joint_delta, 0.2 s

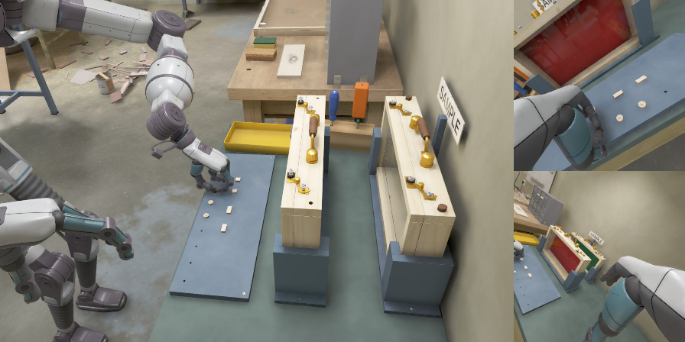R joints 74 99 -54 111 118 -34 -29, 620 -516 347, 25 15 -96, 84 46 29, 119, tips 21 -14 152, 30 130 154, 6 130 155. L joints 84 39 -94 113 22 -74 87, 642 46 5, 0 0 -100, -100 0 0, 0, tips 24 -43 133, 27 -72 136, 9 -54 85. Torso joints 474. Base. Camera 954 -828 783, -16 77 -62, 99 15 -6

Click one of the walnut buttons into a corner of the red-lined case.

Rt500500500 L501500501501501499500500t500495497i501506498m500500497 B500500500
